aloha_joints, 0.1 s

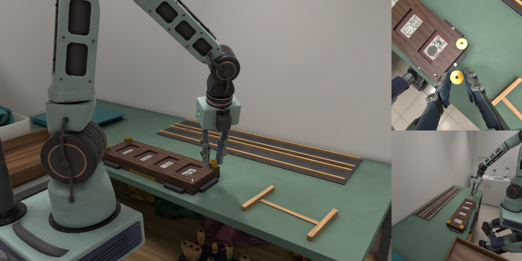R joints 51 4 24 130 22 46 -99, 379 -89 107, 19 24 -95, 83 -56 2, 26. Torso joints 258. Base. Camera -336 -601 512, 73 58 -35, 61 -79 -3
[0.894, 0.075, 0.419, 2.263, 0.392, 0.795, -1.726, 0.19, 0.258, 0.000, 0.000, 0.000]

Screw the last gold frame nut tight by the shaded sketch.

[0.884, 0.000, 0.434, 2.353, 0.446, 0.812, -1.824, 0.13, 0.258, 0.000, 0.000, 0.000]
